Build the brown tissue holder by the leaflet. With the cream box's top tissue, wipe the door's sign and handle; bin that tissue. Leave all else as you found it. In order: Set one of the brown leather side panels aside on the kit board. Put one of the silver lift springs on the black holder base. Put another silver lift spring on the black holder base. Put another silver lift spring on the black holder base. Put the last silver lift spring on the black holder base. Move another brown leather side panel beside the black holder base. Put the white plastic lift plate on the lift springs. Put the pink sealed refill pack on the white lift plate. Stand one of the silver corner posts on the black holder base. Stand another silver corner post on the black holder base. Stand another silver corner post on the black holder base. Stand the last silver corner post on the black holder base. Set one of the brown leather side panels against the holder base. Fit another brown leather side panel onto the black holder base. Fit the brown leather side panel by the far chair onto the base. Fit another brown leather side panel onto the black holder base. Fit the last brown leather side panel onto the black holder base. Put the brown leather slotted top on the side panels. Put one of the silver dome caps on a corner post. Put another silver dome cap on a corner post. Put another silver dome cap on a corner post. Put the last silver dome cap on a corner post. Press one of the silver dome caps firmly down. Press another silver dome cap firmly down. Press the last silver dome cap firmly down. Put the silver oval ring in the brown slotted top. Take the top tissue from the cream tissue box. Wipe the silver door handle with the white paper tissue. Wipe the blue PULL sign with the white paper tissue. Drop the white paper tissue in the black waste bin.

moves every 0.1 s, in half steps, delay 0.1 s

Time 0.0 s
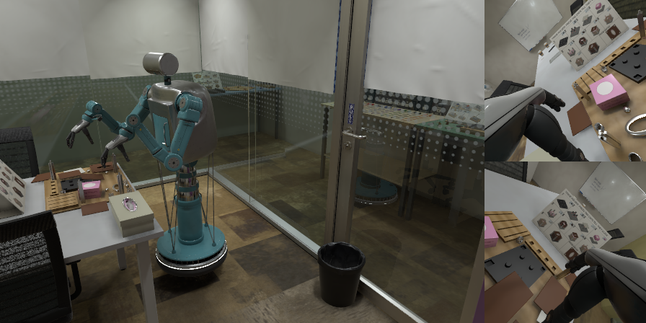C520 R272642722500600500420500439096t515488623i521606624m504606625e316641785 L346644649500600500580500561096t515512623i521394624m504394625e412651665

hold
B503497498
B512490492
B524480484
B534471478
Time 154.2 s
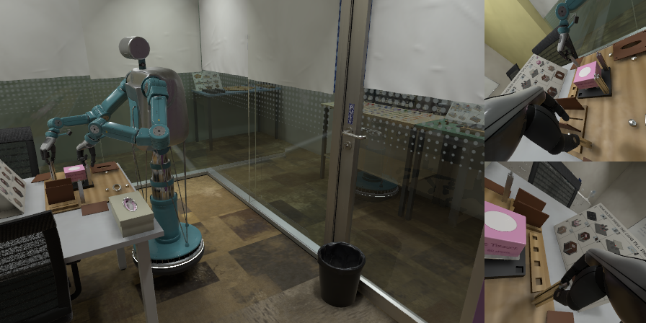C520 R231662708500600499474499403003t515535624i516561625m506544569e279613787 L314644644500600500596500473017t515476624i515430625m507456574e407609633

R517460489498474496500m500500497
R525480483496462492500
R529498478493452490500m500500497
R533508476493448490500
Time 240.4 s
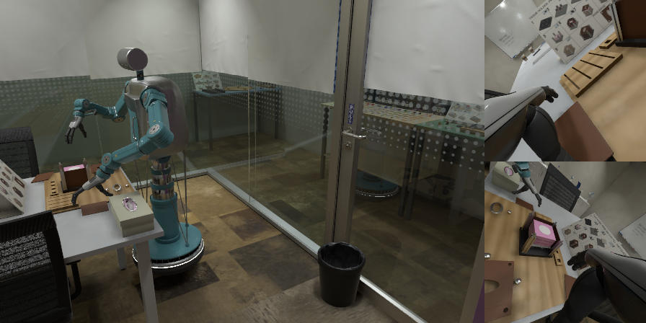C520 R252644753500600500473500404096t515480619i521613620m504613621e287623835 L322685624496600506589501546096t515535608i521372608m504371610e410604622

Lt500488509i500511509m500512510
Lt501494505i500501501m500501500
Lt500497501i500502500m500501499
Lt500504497i500504502m500503501
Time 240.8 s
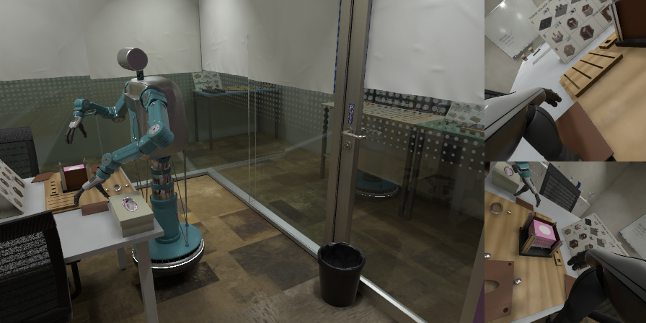C520 R252644753500600500473500404096t515480619i521613620m504613621e287623835 L322685624496600506589501546096t515524617i521380615m504380617e410604622

Lt500502498
Lt500499500m500503503
Lt500497502i500501501
Lt500496502
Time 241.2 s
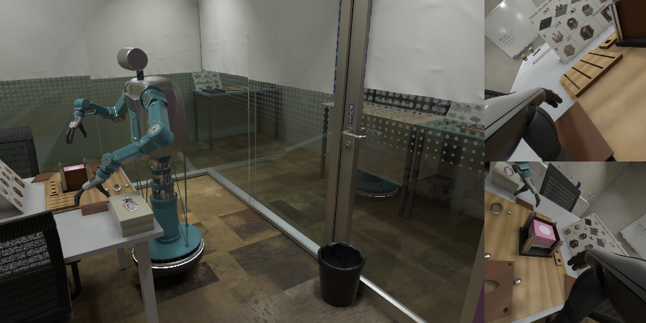C520 R252644753500600500473500404096t515480619i521613620m504613621e287623835 L322685624496600506589501546096t515524616i521385618m504384619e410604622

Lt500491504i500506503m500504501
Lt500499501i500500501m500501500
Lt500497501i500501500m500502500
Lt500503499i500497499m500498500
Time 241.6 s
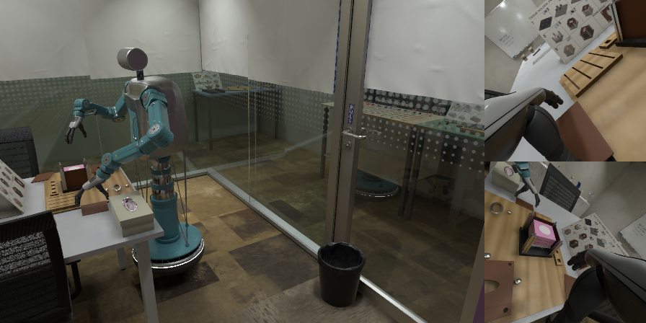C520 R252644753500600500473500404096t515480619i521613620m504613621e287623835 L322685624496600506589501546096t515520619i521386620m504386620e410604622

L500510500
L500528500500500498500
L500538502
L500534502
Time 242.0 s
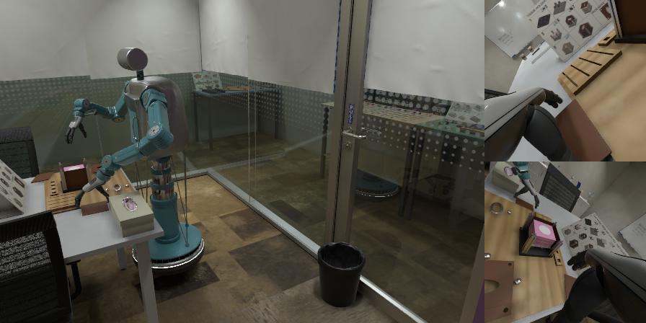C520 R252644753500600500473500404096t515480619i521613620m504613621e287623835 L322689624497600506589500546096t515521618i521385619m504384620e409607623

L500522500500502500500
L500510500
hold
hold
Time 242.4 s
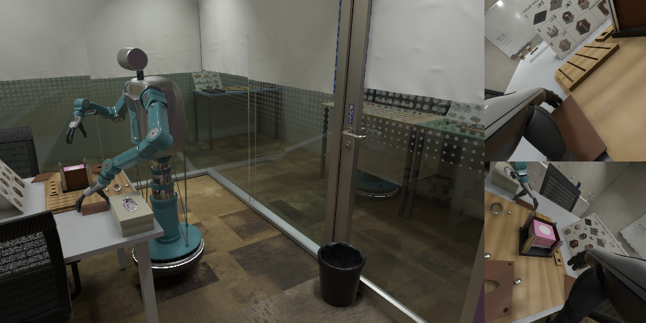C520 R252644753500600500473500404096t515480619i521613620m504613621e287623835 L322692624497600506589500545096t515521618i521385619m504384620e409609624

Lt500496502i500507504m500506503
L500500500
L500498500t500496502m500506503
Lt500499500m500501500
Lt500495502i500506502m500501500
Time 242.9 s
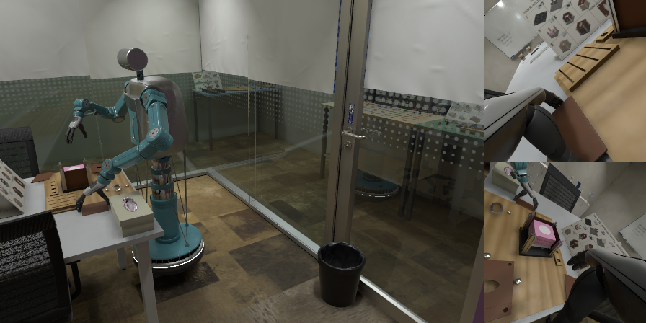C520 R252644753500600500473500404096t515480619i521613620m504613621e287623835 L322692624497600506589500545096t515519619i521389622m504387622e409609624

Lt500490503i500509503m500502500
L500500500t501487504i500510503m500504501
Lm500504501
Lt501487504i500511504m500504501
hold
L500500500i499512504
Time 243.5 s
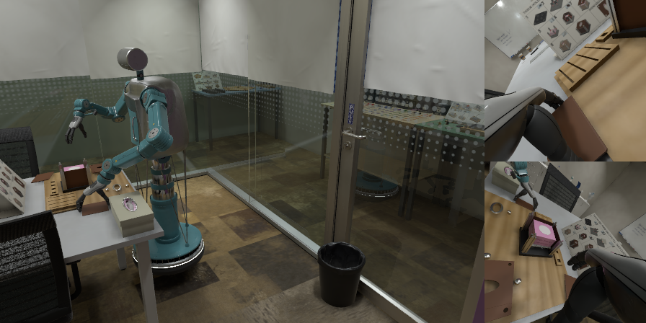C520 R252644753500600500473500404096t515480619i521613620m504613621e287623835 L322692624497600506589500545096t515517620i521390622m504389622e409608624

L500490500
L500480500
L500474500
L500476500
